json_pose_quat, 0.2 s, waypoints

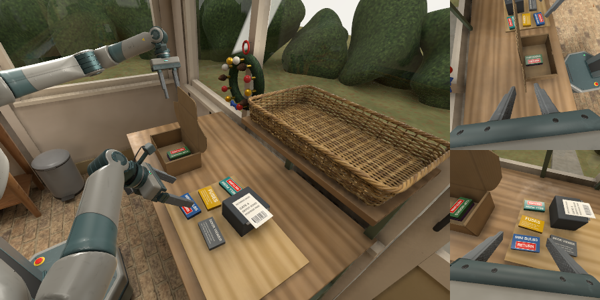R 580 -304 98, 65 2 -76, 4 -100 0, 118. L 766 153 237, -2 -42 -91, -100 4 1, 50. Base. Camera 427 -770 642, 46 64 -61, 83 -56 3
{"right": {"position": [0.580, -0.304, 0.098], "rotation": [0.006, -0.938, -0.018, -0.346], "gripper": 0.118}, "left": {"position": [0.766, 0.153, 0.237], "rotation": [0.157, 0.676, -0.705, 0.146], "gripper": 0.050}, "base": [0.000, 0.000, 0.000]}

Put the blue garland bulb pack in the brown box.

{"right": {"position": [0.575, -0.315, 0.094], "rotation": [0.007, -0.939, -0.020, -0.342]}, "left": {"rotation": [0.157, 0.675, -0.705, 0.147]}}
